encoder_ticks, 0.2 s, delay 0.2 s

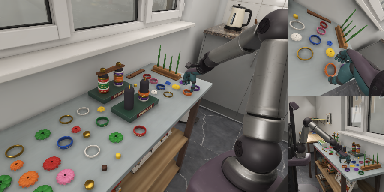R joints 39 27 11 98 11 19 -24, 561 -237 49, 0 -1 -100, 97 -26 0, 64, tips 15 7 125, 21 86 126, 4 86 126, -12 87 122, -28 89 109. Torso joints 468. Base. Camera -56 505 536, 69 -49 -53, -54 -84 8
2486,2356,2177,3164,2173,2269,1772,64,15,7,125,21,86,126,4,86,126,-12,87,122,-28,89,109,468,0,0,2048

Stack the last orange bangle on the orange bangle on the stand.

2482,2354,2175,3166,2172,2269,1776,65,15,7,125,21,86,126,4,86,126,-12,87,122,-28,89,109,468,0,0,2048
